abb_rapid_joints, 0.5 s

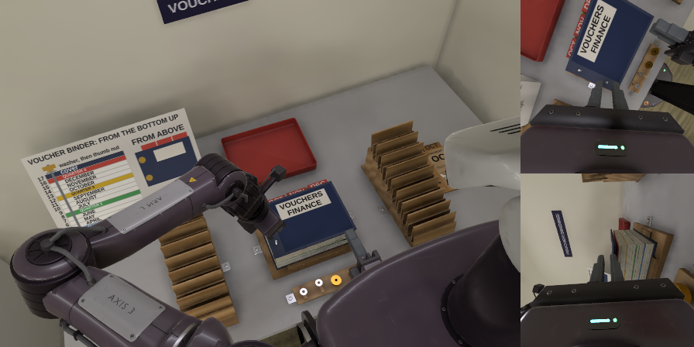R joints -23 13 -49 89 55 23 -78, 390 -81 104, 100 0 0, 0 -6 -100, 10. L joints 89 44 -109 110 -53 -4 -98, 449 93 180, 10 -30 -95, -94 -34 1, 18. Torso joints 830. Base. Camera 6 198 1034, 56 -12 -82, -33 -94 -9
T_ROB_R: MoveAbsJ [-22.8,13.5,-49.4,89.2,55.1,22.8,-78.1], vmax, fine, tool0;
T_ROB_R: g_MoveTo 10.2;
T_ROB_L: MoveAbsJ [89.0,44.2,-108.6,109.6,-53.5,-4.3,-97.6], vmax, fine, tool0;
T_ROB_L: g_MoveTo 17.8;
Set_torso [829.9];
Set_base [0.0,0.0,0.0];

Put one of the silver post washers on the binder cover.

T_ROB_R: MoveAbsJ [-32.3,28.1,-45.4,102.0,56.9,22.2,-72.7], vmax, fine, tool0;
T_ROB_R: g_MoveTo 25.2;
T_ROB_L: MoveAbsJ [78.3,29.8,-108.1,112.4,-67.9,-23.2,-31.3], vmax, fine, tool0;
T_ROB_L: g_MoveTo 27.7;
Set_base [0.1,-0.1,0.0];
